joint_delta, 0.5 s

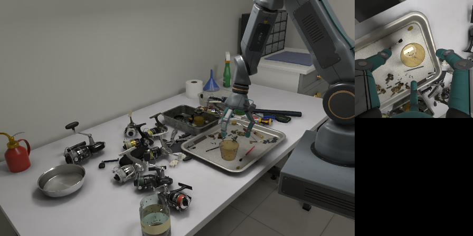R joints 14 30 131 33 29 -85, 426 -20 114, 5 27 -96, 89 42 16, 103, tips 0 -60 147, 52 30 147, -52 30 147. Torso joints 515. Camera 23 885 619, 53 -74 -41, -82 -57 -4

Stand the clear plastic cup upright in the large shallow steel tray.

R530434476366599565501t500500500i500500500m500500500
